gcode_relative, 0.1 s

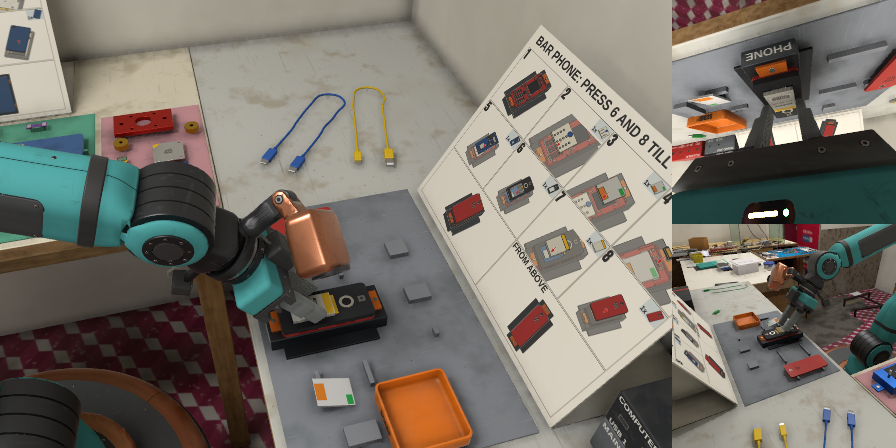R 425 -176 51, 58 -22 -79, 36 93 1, 33. Camera 155 -583 649, 44 57 -69, 80 -60 1

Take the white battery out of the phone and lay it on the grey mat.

G91 G1 X-5.4 Y-15.3 Z3.4 A0.0 B0.0 C0.0 S24.8
